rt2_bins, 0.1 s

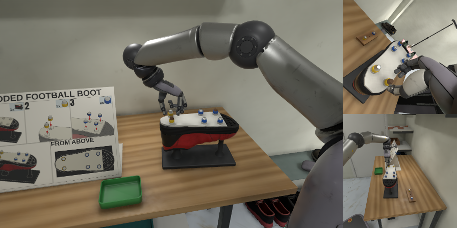R 527 -108 208, 0 0 -100, -62 -78 0, 27, tips 12 19 105, 20 59 105, 5 59 105, -9 34 56. Base. Camera 101 304 510, 64 -61 -47, -70 -72 0

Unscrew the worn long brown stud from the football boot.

0 128 128 126 128 128 128 167 128 128 128 128 128 128 128 128 128 128 128 128 128 128 128
